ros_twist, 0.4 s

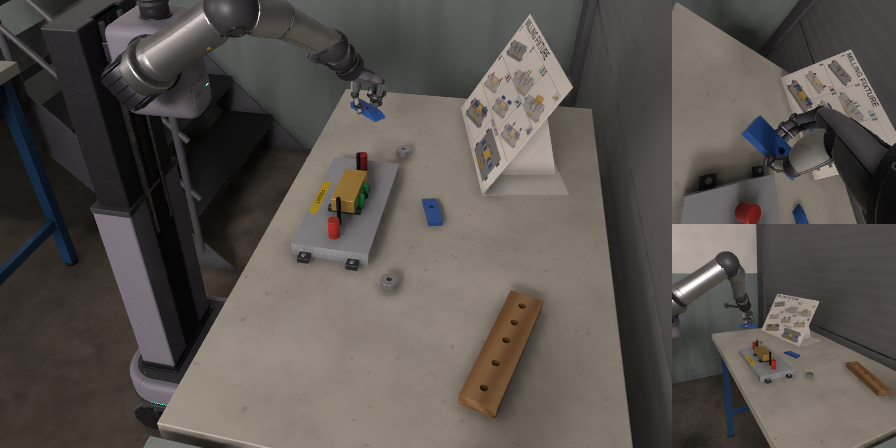R 474 129 1027, 1 0 -100, 68 73 1, 24, tips 12 19 104, 21 56 105, 6 57 105, -8 36 47. Base. Camera 749 -1165 1700, -21 76 -61, 97 24 -4

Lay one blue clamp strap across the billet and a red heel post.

twist: {linear: {x: 0.008, y: -0.099, z: 0.007}, angular: {x: 0.00, y: 0.00, z: -0.70}}
gripper: {position: 0.010}
thumb: {thumb_x: 0.000, thumb_y: 0.000, thumb_z: 0.000}
index: {index_x: 0.000, index_y: 0.000, index_z: 0.000}
middle: {middle_x: 0.000, middle_y: 0.000, middle_z: 0.000}
ring: {ring_x: 0.000, ring_y: 0.000, ring_z: 0.000}
cmd_vel: {linear: {x: 0.000, y: 0.000}, angular: {z: 0.000}}
